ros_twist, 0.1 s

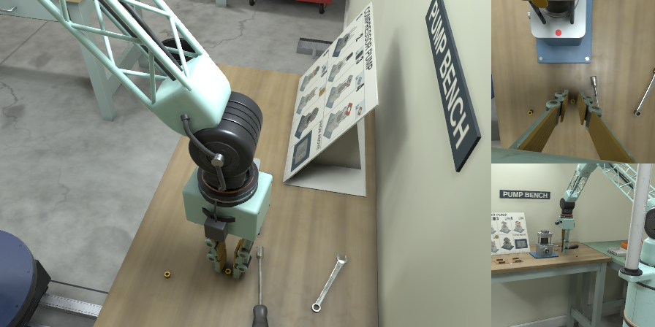R 933 -2 24, 0 0 -100, 99 -14 0, 24. Base. Camera 1027 -374 725, -12 67 -74, 98 20 2

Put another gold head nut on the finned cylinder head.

twist: {linear: {x: 0.000, y: 0.000, z: 0.000}, angular: {x: 0.00, y: 0.00, z: 0.00}}
gripper: {position: 0.007}
cmd_vel: {linear: {x: 0.000, y: 0.000}, angular: {z: 0.00}}
